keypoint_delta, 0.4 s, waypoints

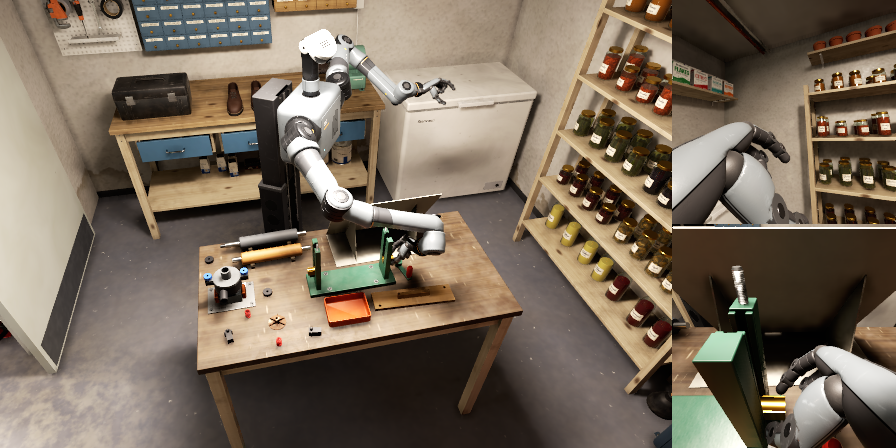R 227 1193 1153, -55 83 -6, 10 14 99, 19, tips 17 23 123, 26 73 124, 6 44 68, -13 41 60. L 525 908 1927, 81 57 -9, -48 58 -65, 40, tips 17 -8 123, 27 -85 125, 6 -44 75, -13 -40 67. Base. Camera 1288, 1 66 75, 100 -1 0

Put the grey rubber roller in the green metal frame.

R512476501499500496500501505t499499500i500498501m500500506r500499506 L500500500498503497502498503t500500500i500500500m500500500r500500499
